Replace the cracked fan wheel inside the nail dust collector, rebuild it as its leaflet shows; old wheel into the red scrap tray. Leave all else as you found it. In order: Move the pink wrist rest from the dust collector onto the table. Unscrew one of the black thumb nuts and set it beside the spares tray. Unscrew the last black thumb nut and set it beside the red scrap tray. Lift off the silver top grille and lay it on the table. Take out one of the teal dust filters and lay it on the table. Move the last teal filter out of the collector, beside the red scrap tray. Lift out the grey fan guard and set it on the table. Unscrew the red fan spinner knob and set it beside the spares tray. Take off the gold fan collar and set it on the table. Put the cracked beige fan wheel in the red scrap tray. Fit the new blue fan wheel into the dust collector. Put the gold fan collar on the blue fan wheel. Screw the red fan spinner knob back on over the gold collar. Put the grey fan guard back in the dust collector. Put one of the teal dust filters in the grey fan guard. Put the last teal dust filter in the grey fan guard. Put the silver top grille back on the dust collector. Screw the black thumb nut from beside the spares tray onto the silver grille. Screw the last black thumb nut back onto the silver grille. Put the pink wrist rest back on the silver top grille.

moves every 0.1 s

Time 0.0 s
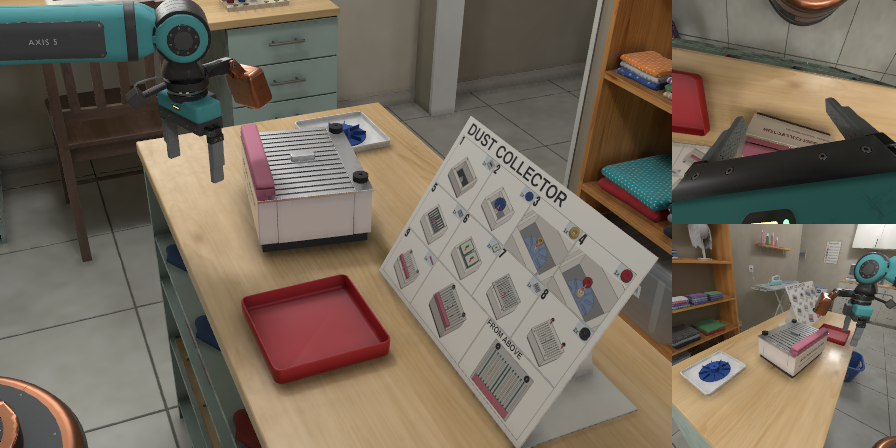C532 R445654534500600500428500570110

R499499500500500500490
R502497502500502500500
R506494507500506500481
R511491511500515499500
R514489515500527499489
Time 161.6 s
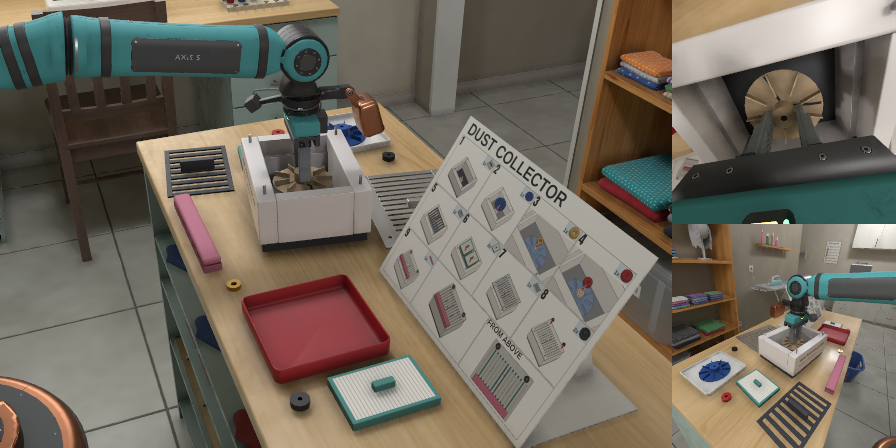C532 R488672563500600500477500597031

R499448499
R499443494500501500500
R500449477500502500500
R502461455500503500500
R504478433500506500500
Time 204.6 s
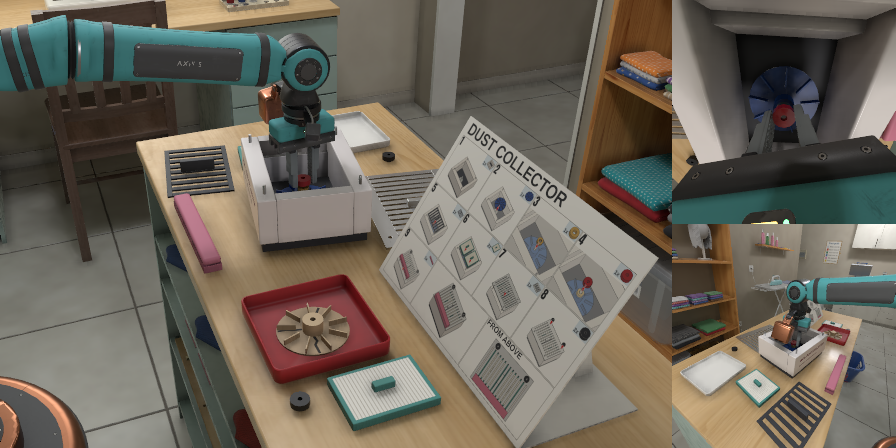C532 R488677563500600500408500461028

R498499500500578500500
R498499500500578500500
R498499500500578499500
R498499500500578499500
R498499500500578499500
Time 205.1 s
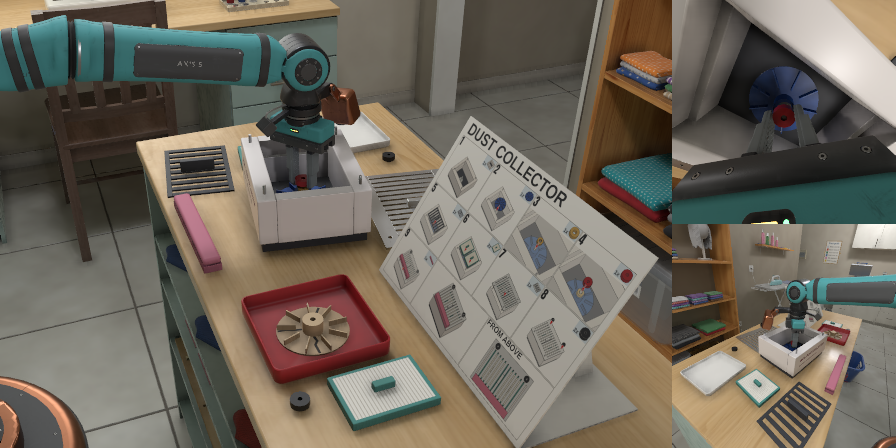C532 R488677563500600500420500560028

R498499500500578500500
R498499500500578500500
R498499500500578500500
R498499500500579499500
R498499500500579499500
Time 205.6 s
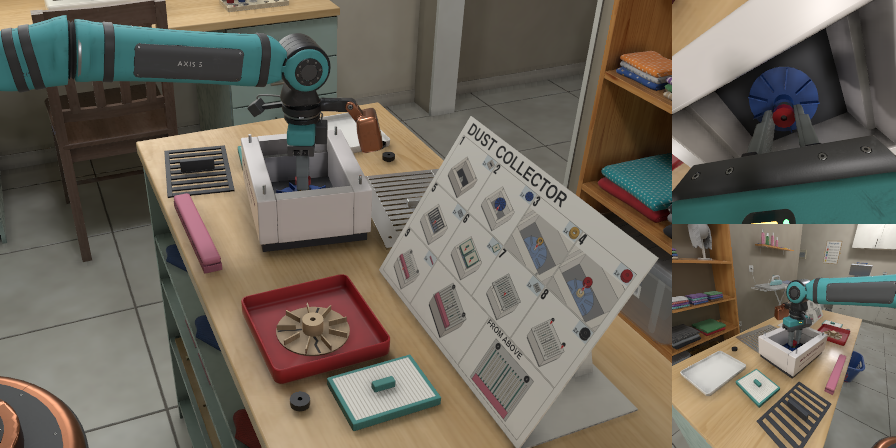C532 R488677563500600500512500599028

R498499500500578499500
R498499500500578500500
R498499500500578500500
R498499500500578500500
R498499500500578500500
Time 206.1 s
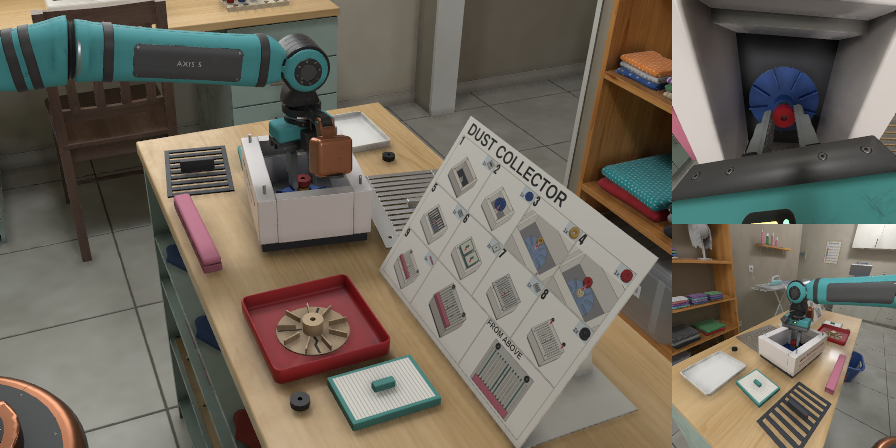C532 R488677563500600500592500540028

R498499500500578500500
R498499500500575500510
R498499500500555500500
R498499500500533500500
R499499500
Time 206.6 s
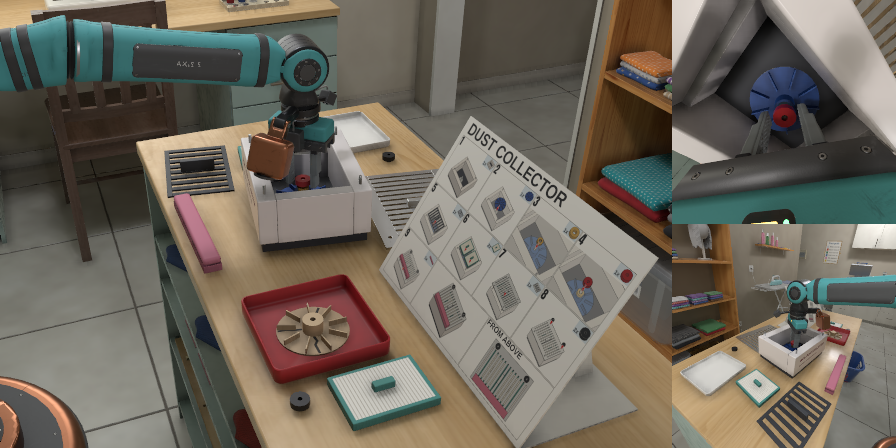C532 R488677563500600500593500464038

R499499500500500500500
R499498500500478500500
R499498500500454500500
R499498500500435500500
R499498500500426500500
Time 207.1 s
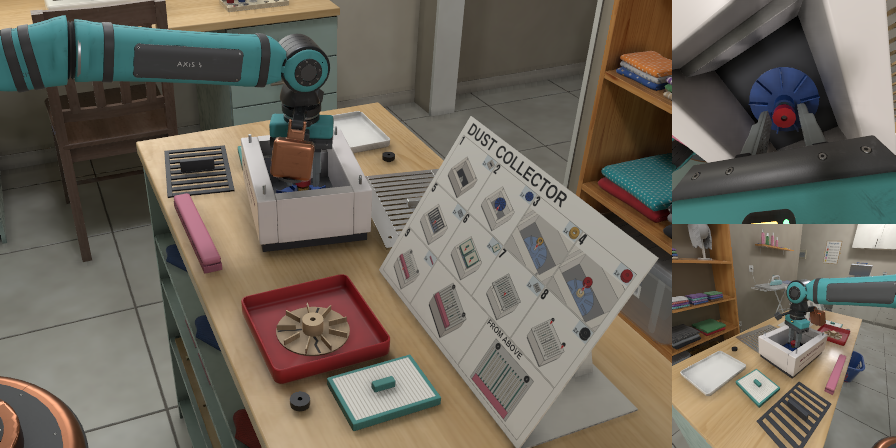C532 R488677563500600500600500507038

R499498500500423500500
R498498500500422499500
R498498500500422499500
R498498500500422499500
R499498500500422500500
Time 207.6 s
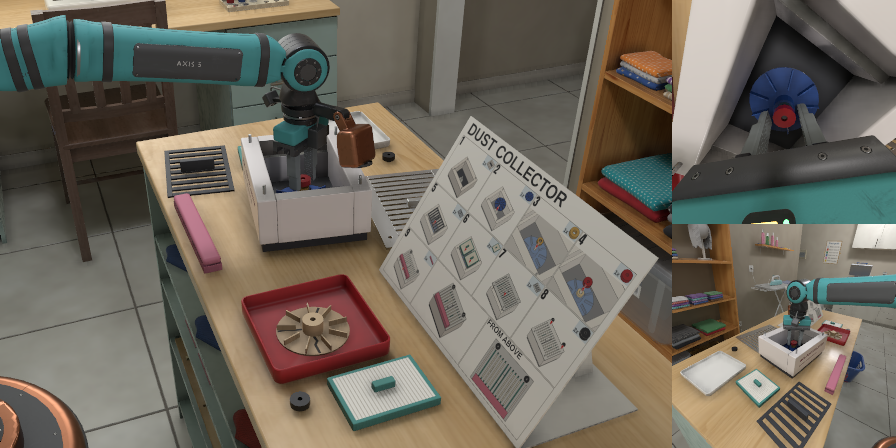C532 R488677563500600500545500589038

R499499500500422500500
R499499500500422500500
R499499500501422500500
R499498500501422500500
R499498500501421500500
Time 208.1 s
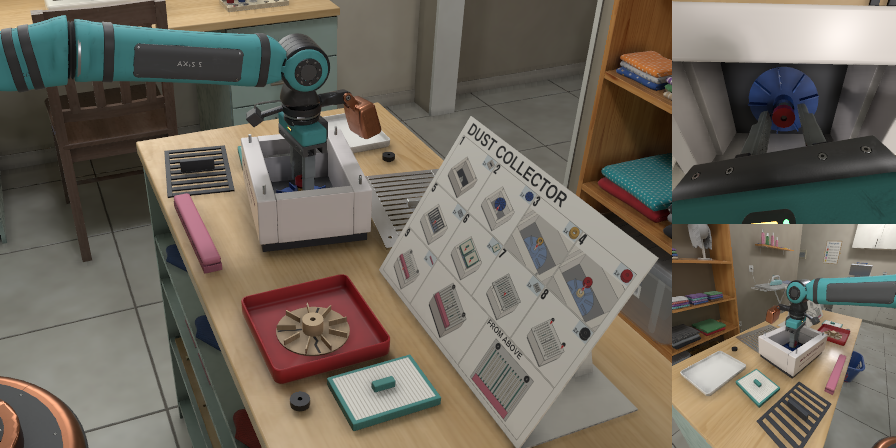C532 R488677563500600500446500584038

R499498500500421500500
R498498500500422500500
R498499500500422500500
R499499500500422500500
R499499500500422500500
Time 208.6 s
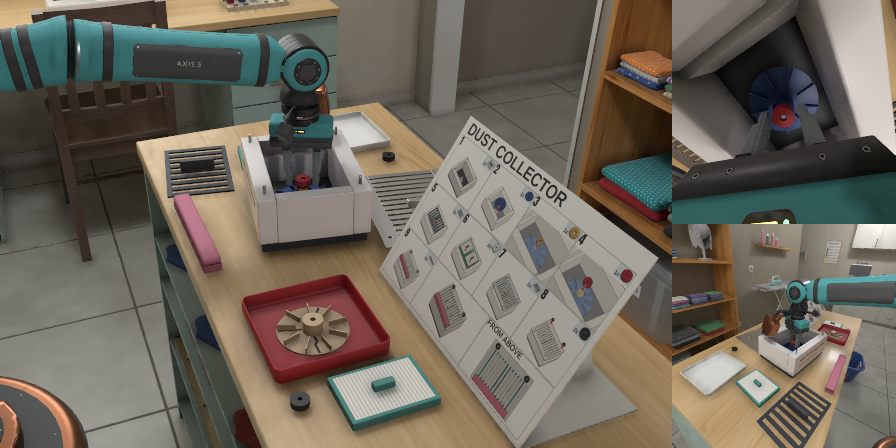C532 R488677563500600500400500495038

R499499500500422500500
R499498500500422500500
R499498500500422500500
R499498500500422500500
R499499500500426500500
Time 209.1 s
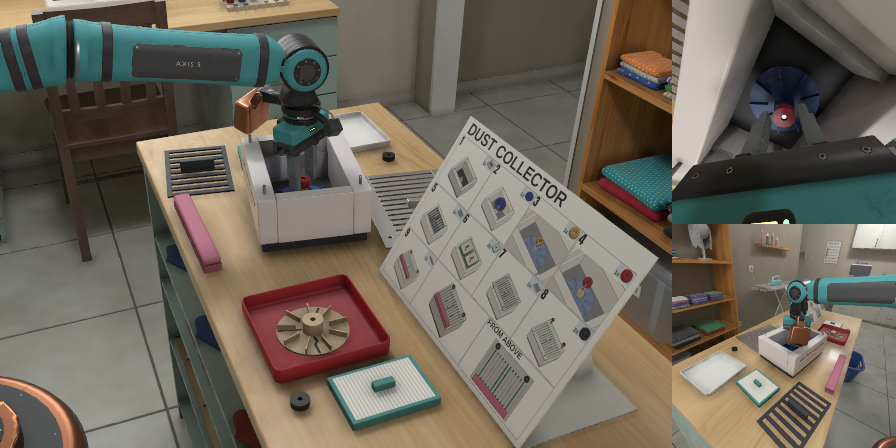C532 R488677563501600500454501411038

R498499500499445500500
R498499500499467500500
hold
hold
hold
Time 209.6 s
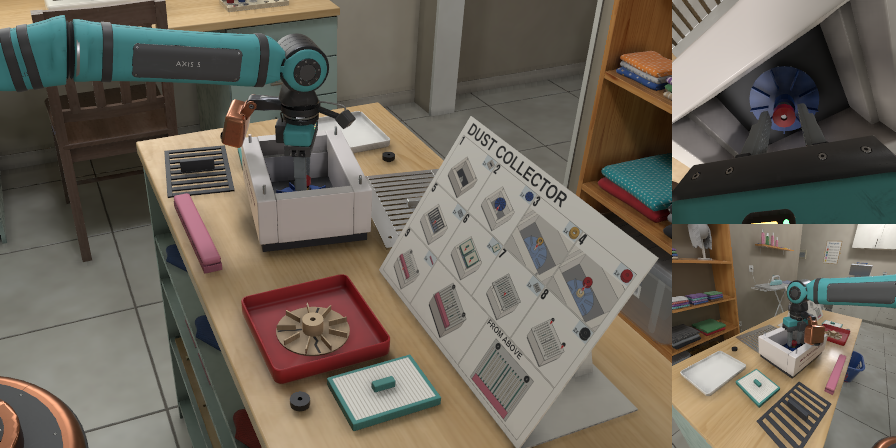C532 R488677563500600500491500400038

hold
R499498500500501500462
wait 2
R499498500500500500500
R499499500500503500500
R499499500500523500500
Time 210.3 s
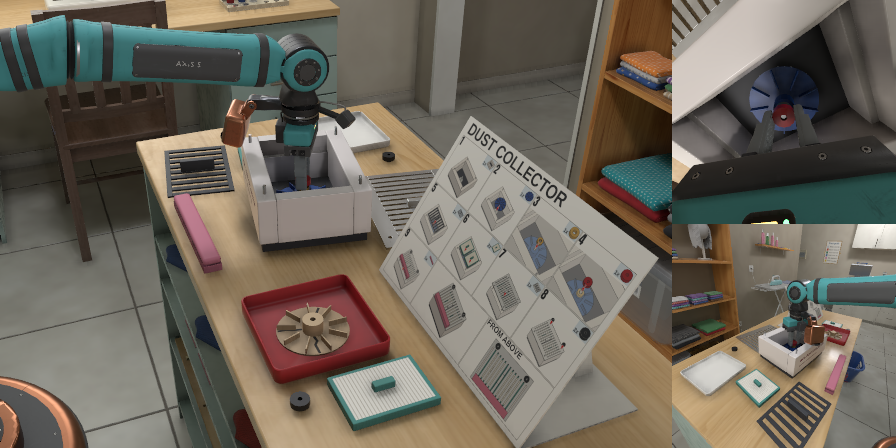C532 R488677563500600500490500400028

R499499500500546500500
R499499500500565500500
R499499500500574500500
R499499500500576500500
R499499500500577500500
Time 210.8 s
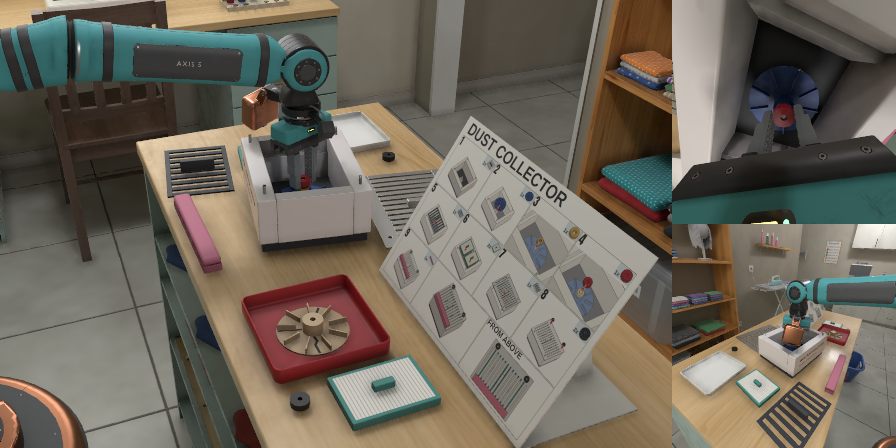C532 R488677563500600500424500435028

R499499500500578500500
R499499500500578500500
R499499499500578500500
R498499499500578500500
R498499499500578500500
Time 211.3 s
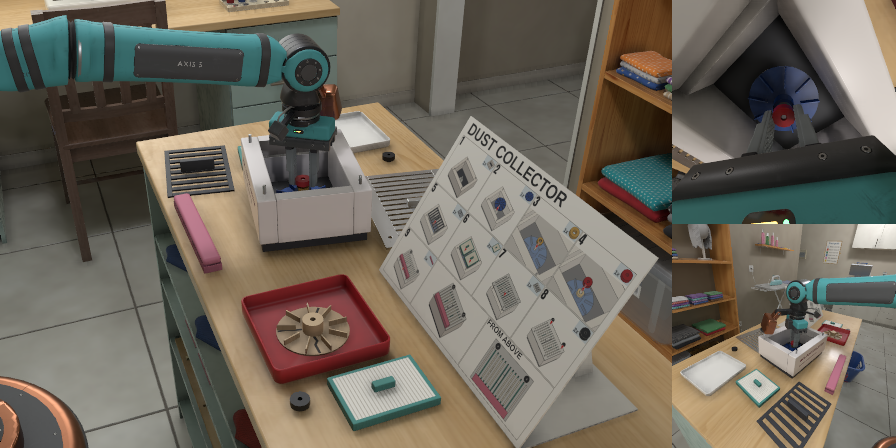C532 R488677563500600500405500532028

R498499500500579499500
R498499500500579500500
R498499500500579500500
R498499500500578500500
R498499500500578500500
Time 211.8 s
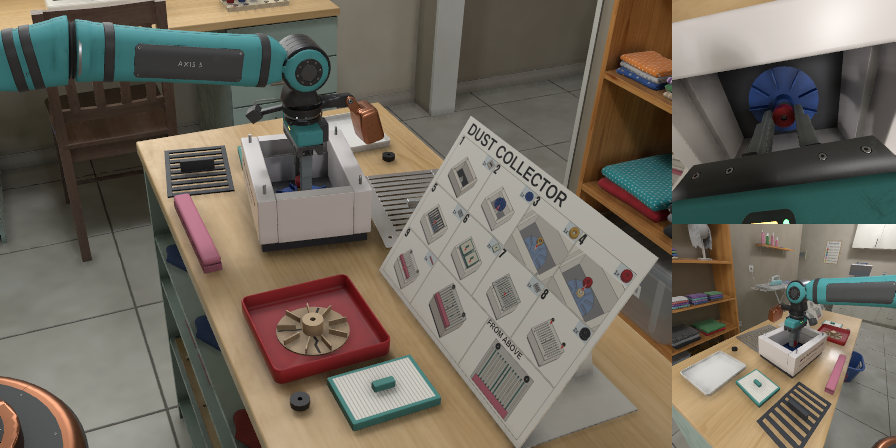C532 R488677563500600500481500598028

R498499500500578500500
R498499500500578500500
R498499500500578500500
R498499500500578500500
R498499500500578500500
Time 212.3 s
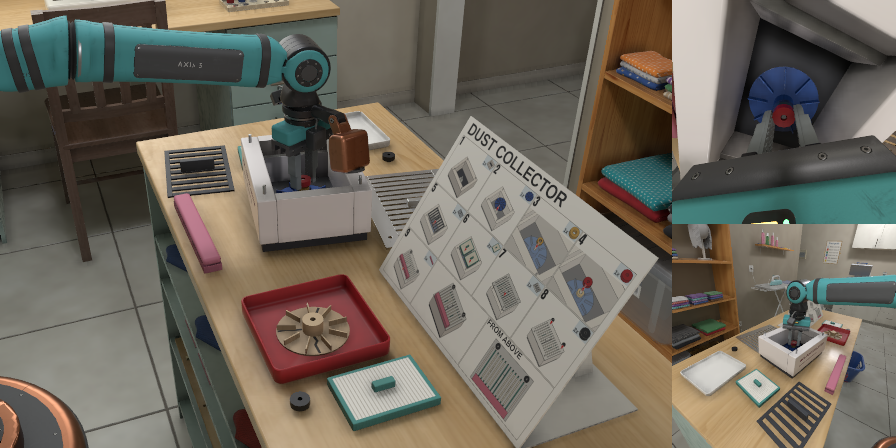C532 R488677563500600500575500566028

R498499500500578500500
R498499501500578500500
R498499501500575500511
R498499501500555500500
R499499501500533500500
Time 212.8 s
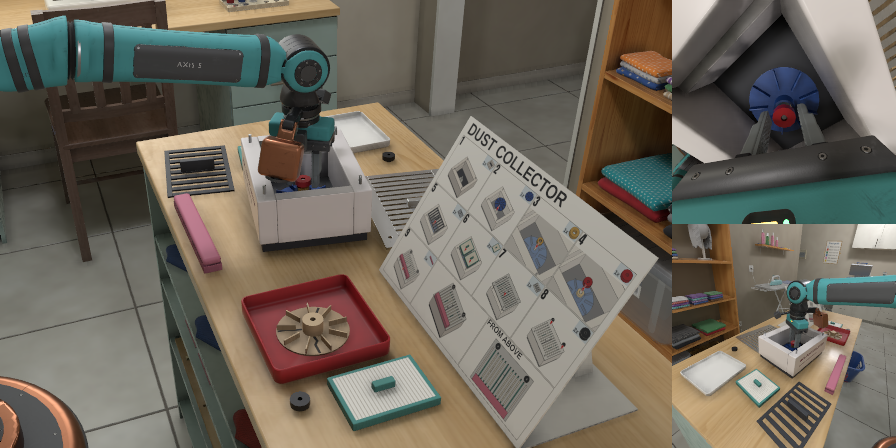C532 R488678563500600500596500473039

R499499500
R499499499500501500500
R499498499500478500500
R499498500500454500500
R499498500500435500500
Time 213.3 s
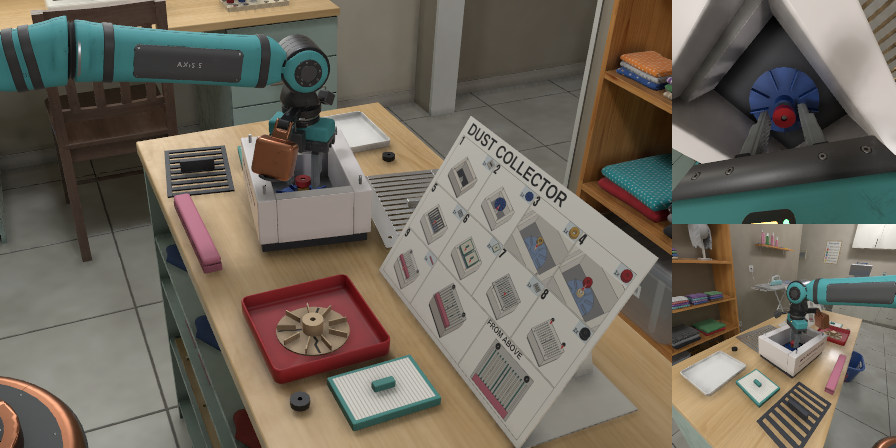C532 R488678563500600500598500478039

R499498500500426499500
R498498500500423499500
R498498500500422499500
R498498500500422499500
R499499500500421500500
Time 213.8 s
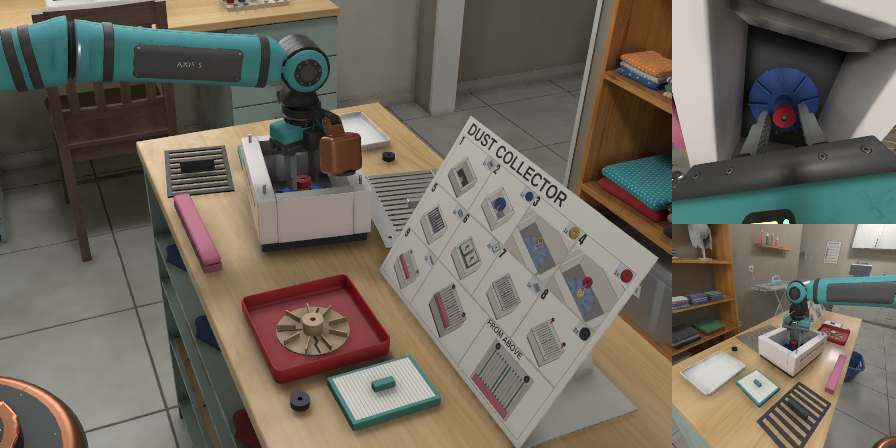C532 R488678563500600500570500571039

R499498500500422500500
R499498500500422500500
R498498500500422499500
R498498500500422499500
R498499500500422500500
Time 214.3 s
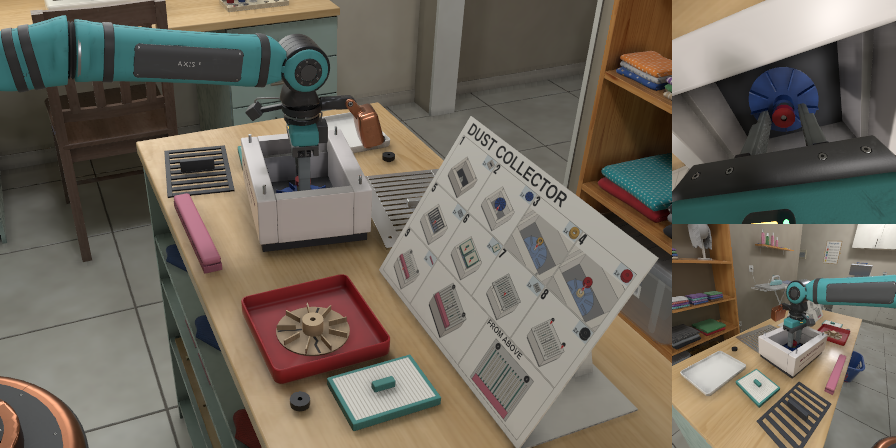C532 R488677563500600500474500597039

R499499500500422500500
R499499500500422500500
R499499500501421500500
R499498500500421500500
R499499500500422501500
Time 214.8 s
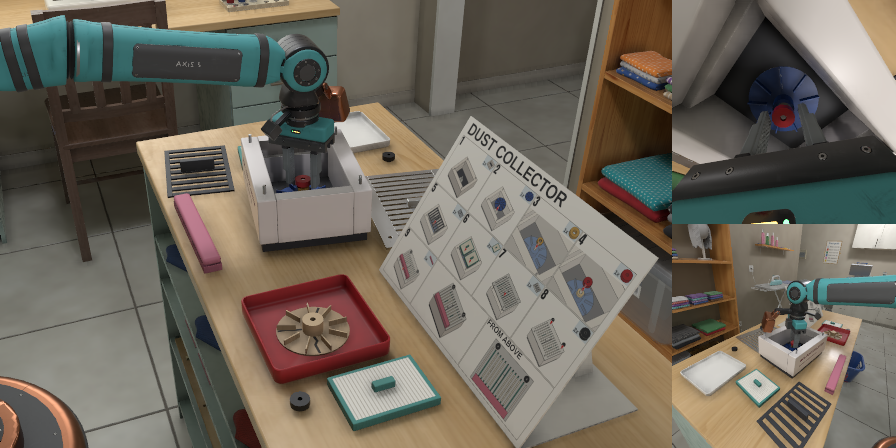C532 R488678563501600500403501526039

R499499500500422500500
R499499500500422501500
R499498499500422500500
R499498500500422500500
R499498500500422500500
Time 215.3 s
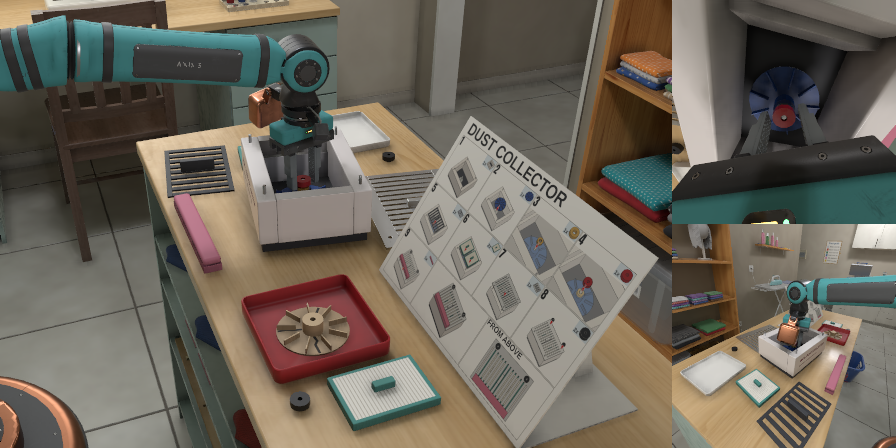C532 R488678563500600500429500430039

R498498500500426500500
R498499500499445500500
R498499500499467500500
hold
hold
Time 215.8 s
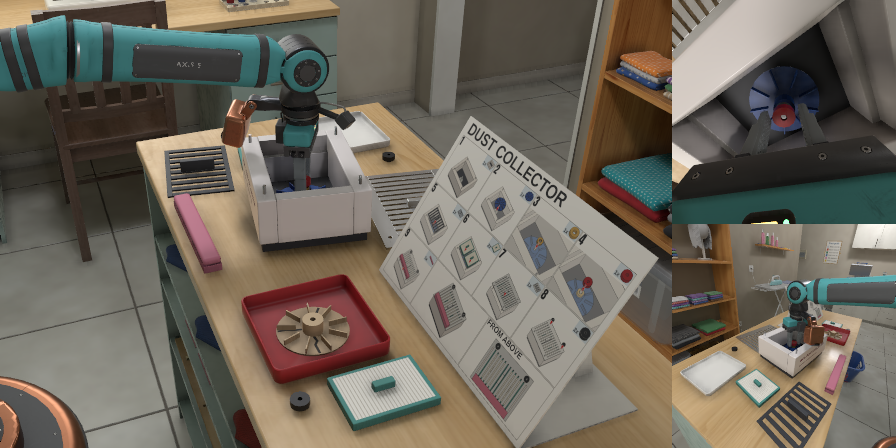C532 R488678563500600500490500400039

R499498500
hold
R499498500500501500461
hold
hold
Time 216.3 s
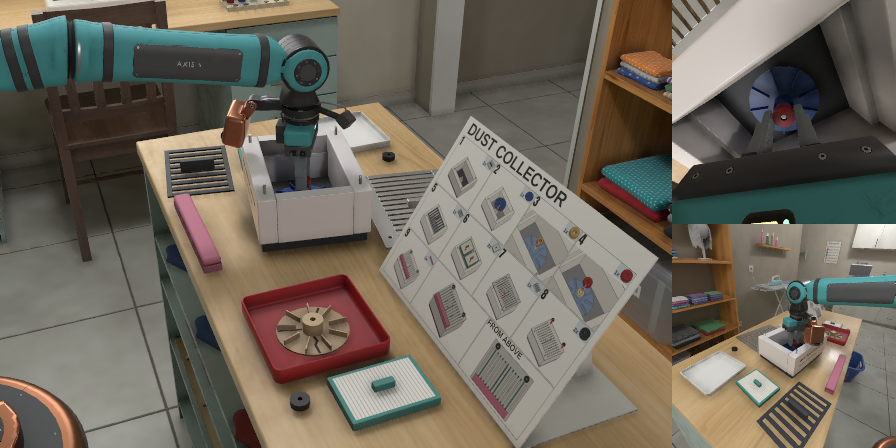C532 R488677563500600500491500400028

hold
R499499500500504500500
R499499500500523500500
R499499500500545500500
R499499500500564500500
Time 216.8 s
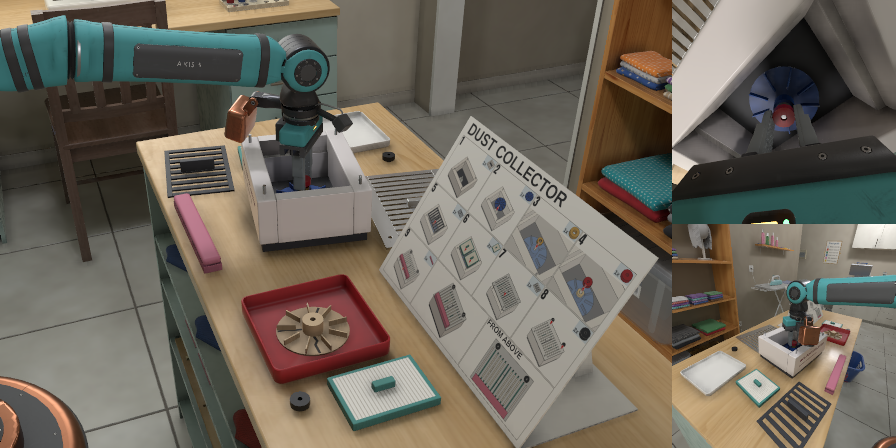C532 R488677563500600500465500406028

R499499500500573500500
R499499500500577500500
R499499500500578500500
R499499500500578500500
R499499500500578500500
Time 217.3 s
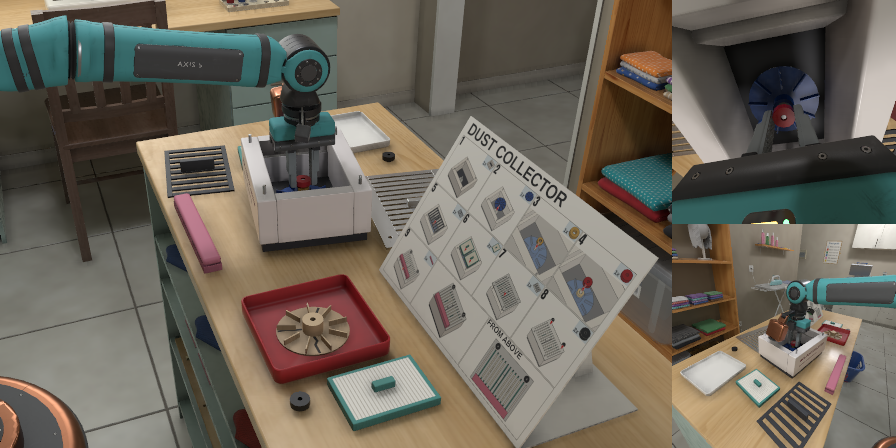C532 R488678563500600500402500481028

R498499500500578500500
R498499500500578499500
R498499500500578499500
R498499500500578500500
R498499500500578500500
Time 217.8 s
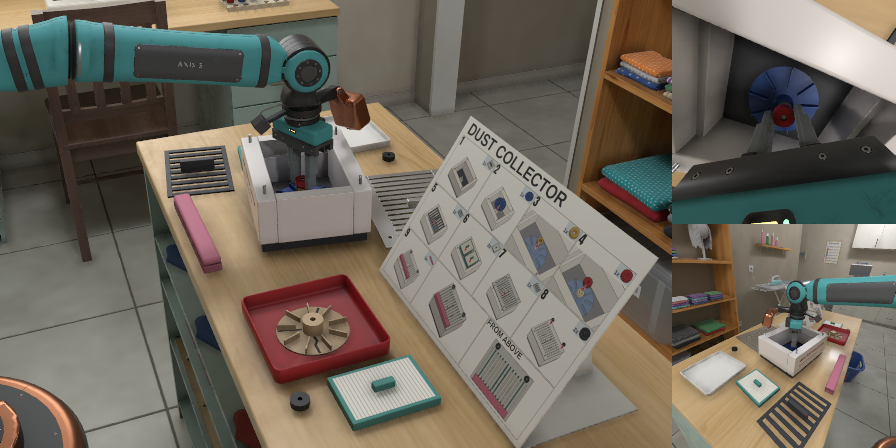C532 R488678563500600500434500575028

R498499500500578500500
R498499500500578500500
R498499500500578500500
R498499500500578500500
R498499500500577500500
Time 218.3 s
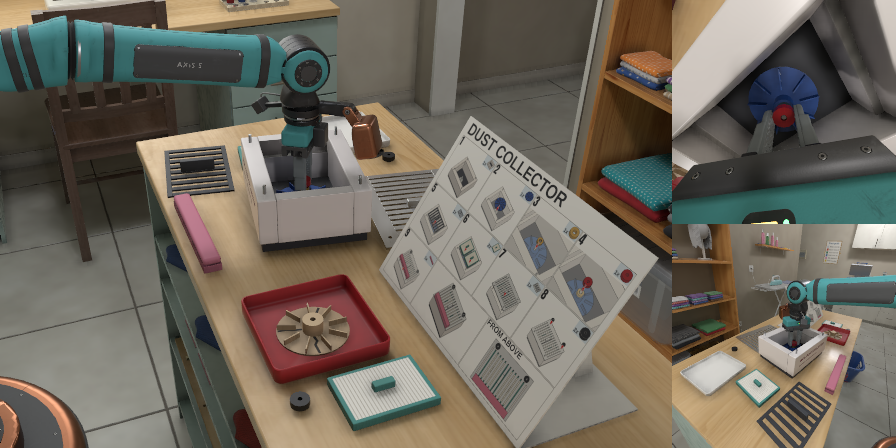C532 R488678563500600500531500595028

R498499500500568500500
R498499500500558500500
R498499500500549500500
R498499500500544500500
R498499500500543500500
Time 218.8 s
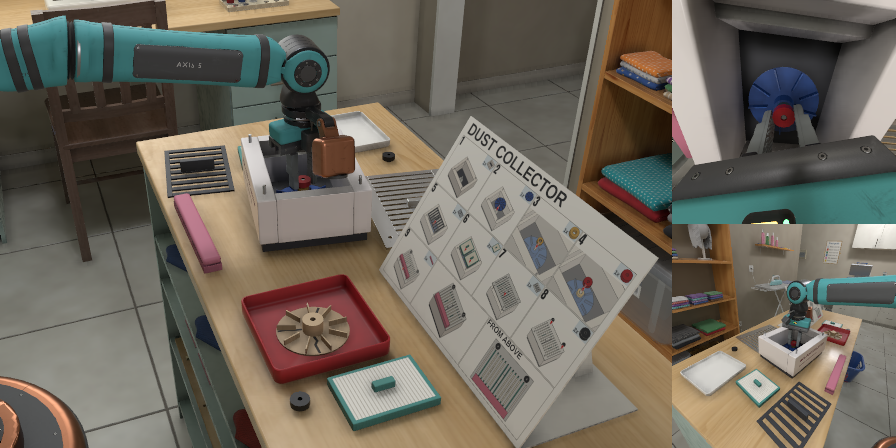C532 R488678563500600500587500548028

R498499500500542500500
R498499500500542500500
R498499500500542500500
R498499501500543500500
R498499501500542500500
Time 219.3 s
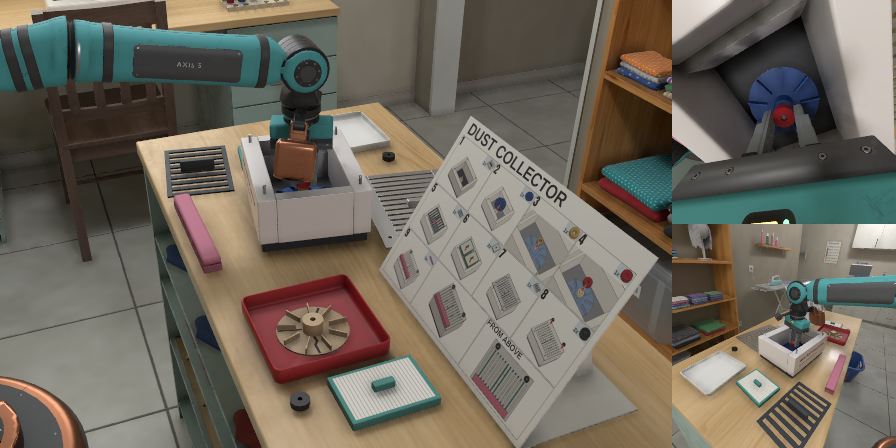C532 R488678563500600500600500495028

R499498500500494500500
hold
hold
hold
hold
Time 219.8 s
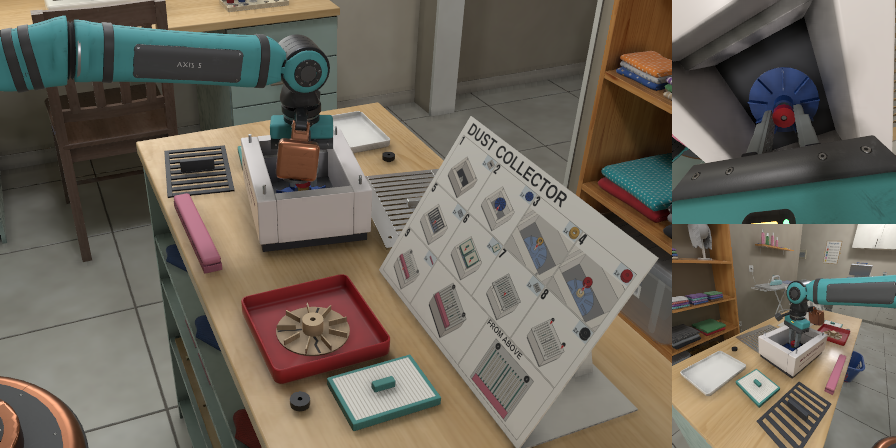C532 R488678563500600500600500504028

R499498500500497500518
hold
hold
R498499500
hold
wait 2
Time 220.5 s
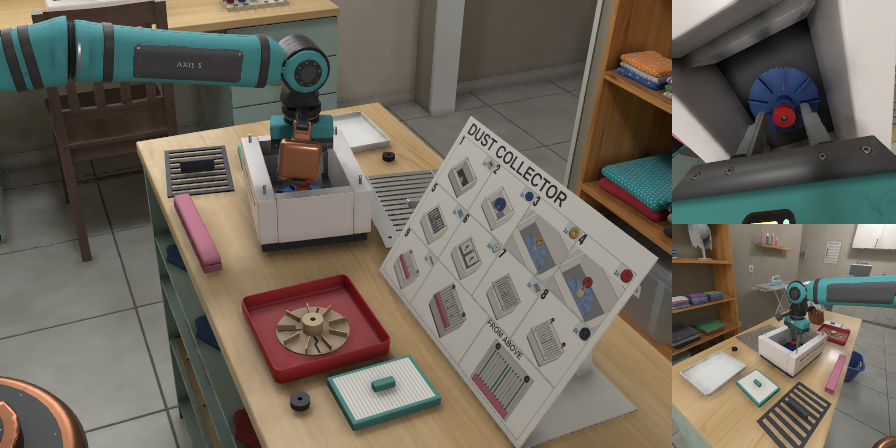C532 R488678563500600500600500506046

R499498500
R499492500
R499483500
R499467500
R498452500
R496445501
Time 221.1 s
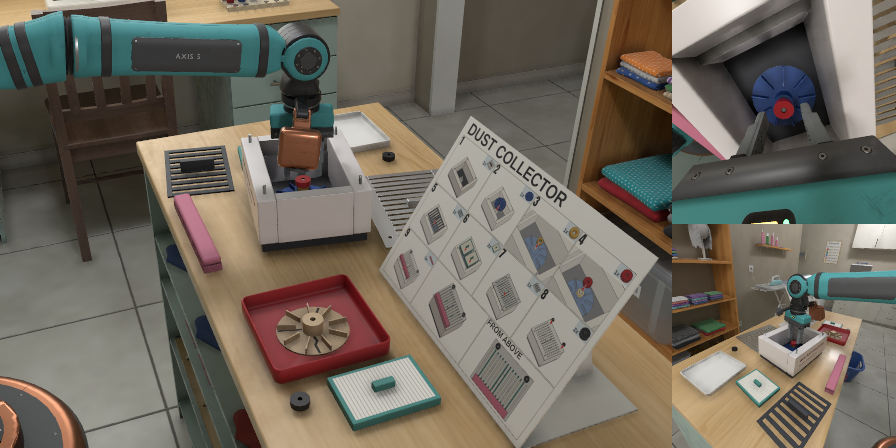C532 R488670563500600500600500506046

R491445505500498500495
R477457515500490500500
R463470527500481500497
R451484535500470500500
R447494537500461500496
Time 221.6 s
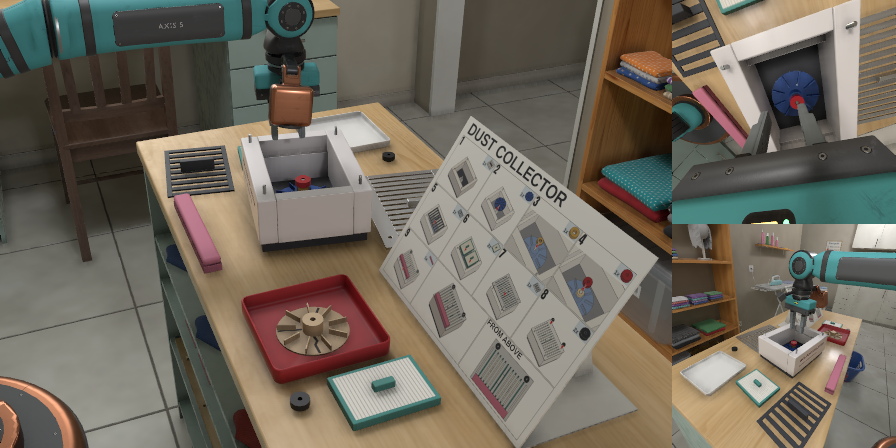C532 R479655569500600500598500521038

R447502538500455500500
R447505537500452500500
R447507537500452500500
R448507536500452500500
R451511534501454500500
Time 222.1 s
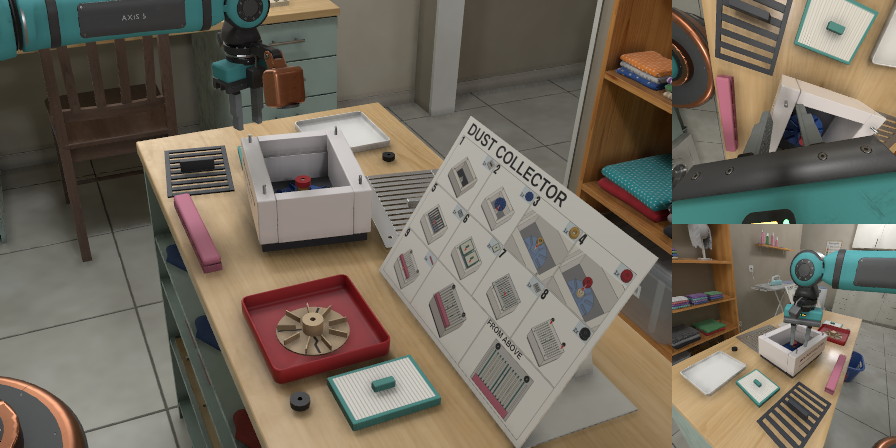C532 R459657583500600499567500574034

R455516532501456500497
R459526529501456500497
R460534528500455500500
R461539528500454500500
R461542528500456500500
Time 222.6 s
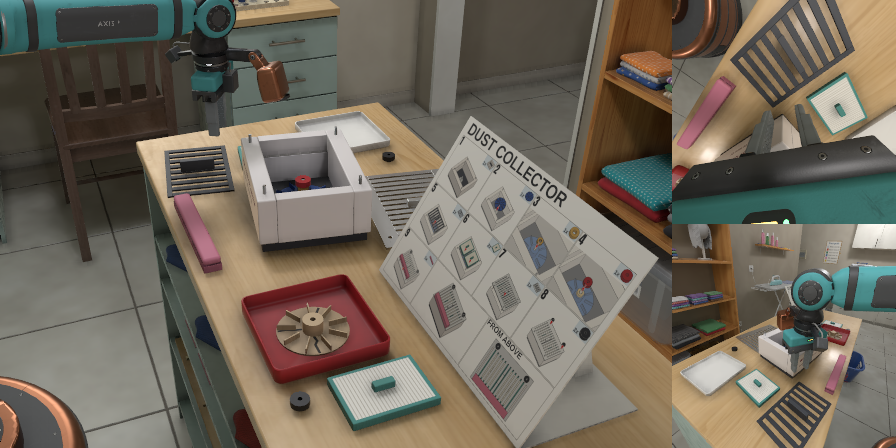C532 R443667595501600499513500599031

R463540526500465500500
R467535522501475500500
R475527516501486500500
R482518511501493500500
R490510506
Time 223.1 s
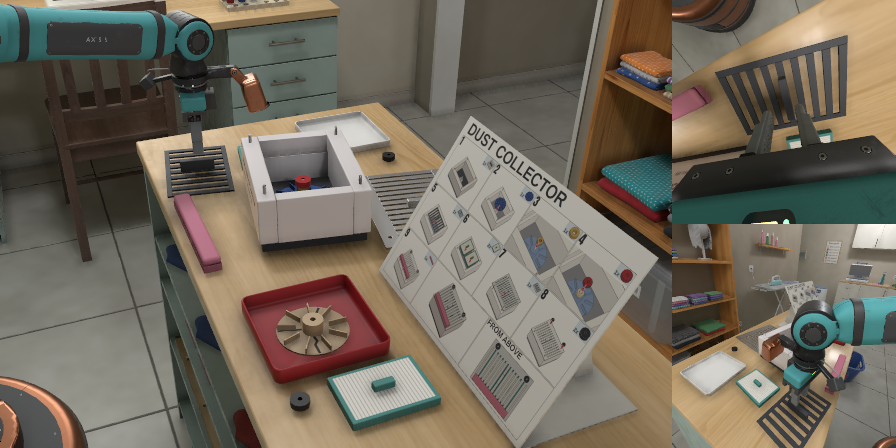C532 R432680603501600500479500598031

hold
R498501501
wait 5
R500499499
hold
hold
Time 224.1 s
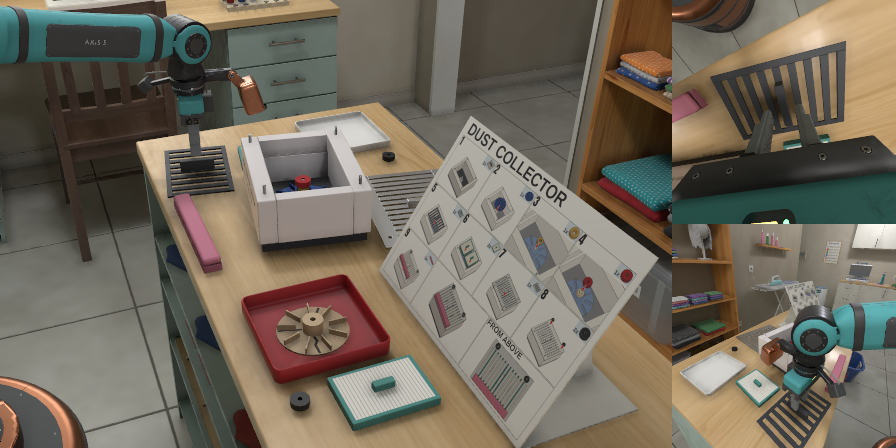C532 R431682604501600500478500598031

R500505499
R499511499500500501500
R499518499
R499521500
R500519500
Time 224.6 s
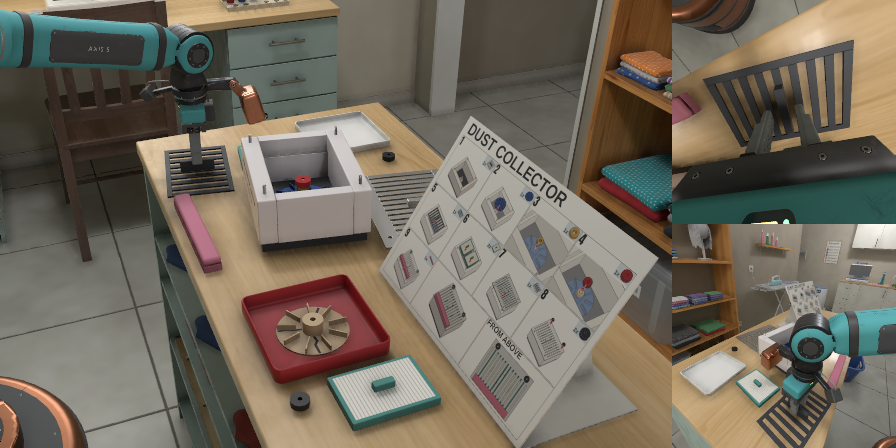C532 R431687604500600500478500598031

R500515500
R499509499
hold
R499501499
hold
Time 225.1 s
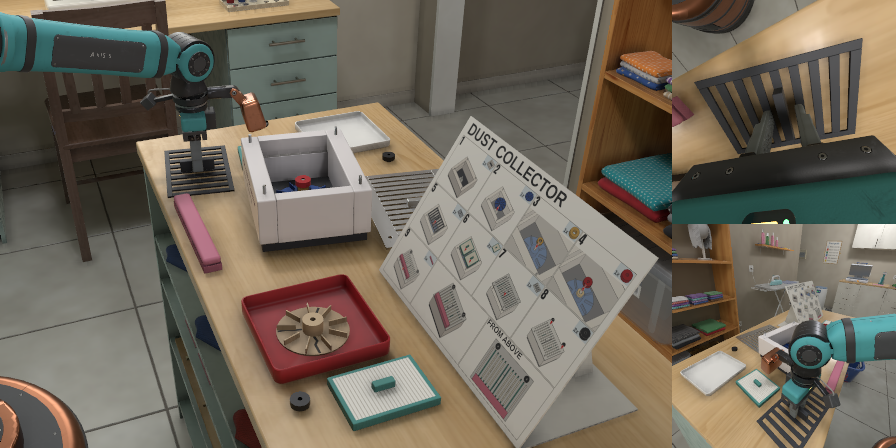C532 R431691604500600500478500598031

R500499500500500500469
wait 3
R499499499
hold
hold
R499492499
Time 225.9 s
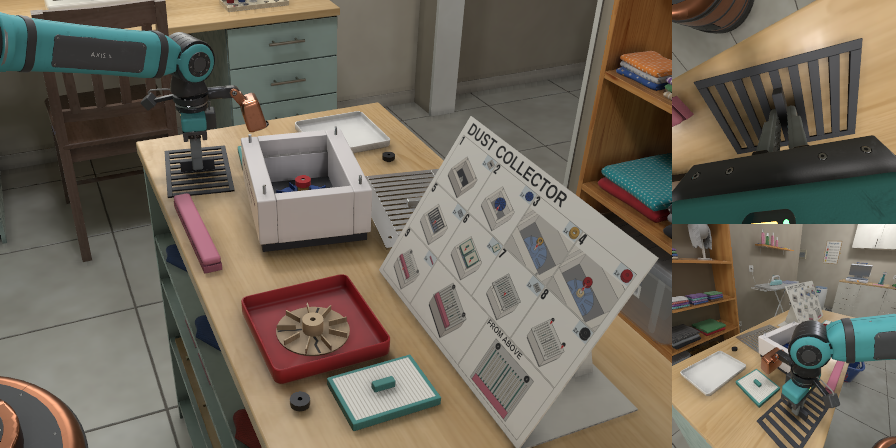C532 R431691604500600500478500598011

R499482500
R500463499
R502445498
R504429495
R507421494
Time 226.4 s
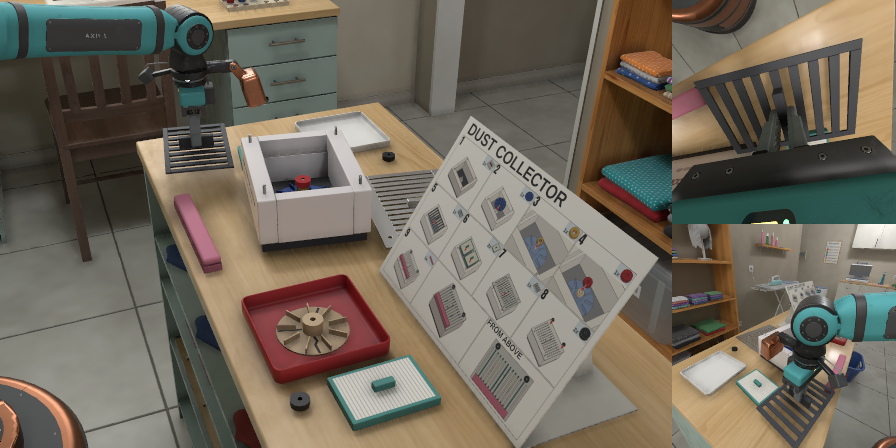C532 R432674603500600500478500598011

R509425492
R514436489
R527455479
R542472468
R557484457
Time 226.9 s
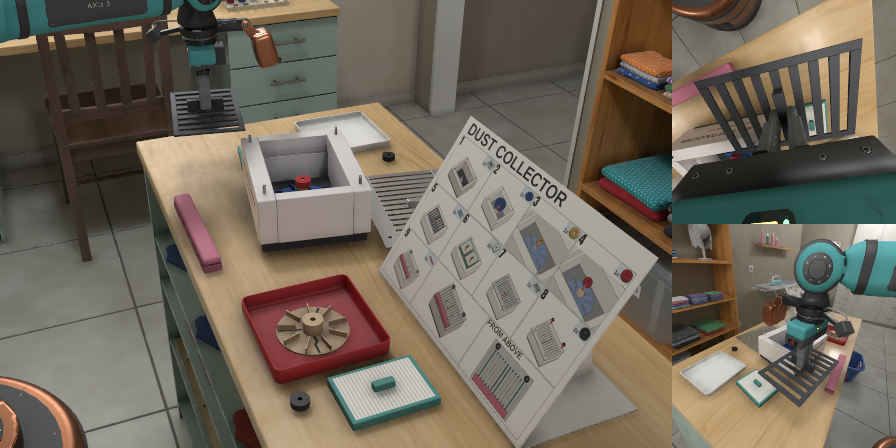C532 R441654596499600500478500598011

R566489450
R570491446
R572493445
R573494445
R572496446
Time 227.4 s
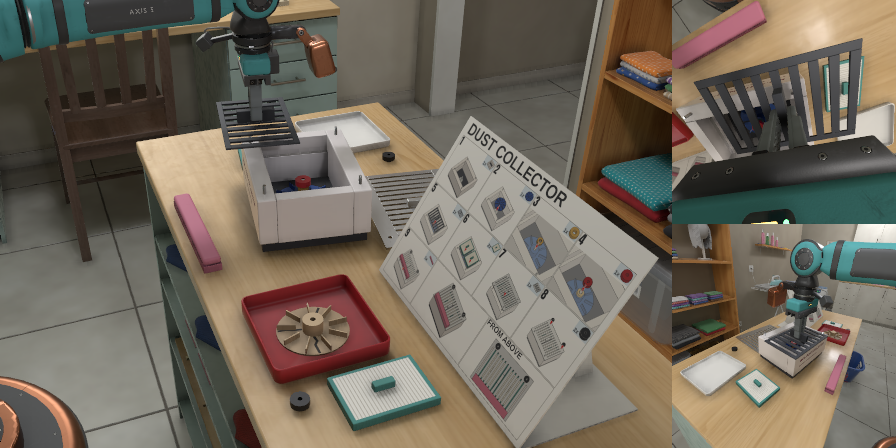C532 R469651577499600501478499598011

R567502449
R558509455
R542518468
R525524480
R511524491
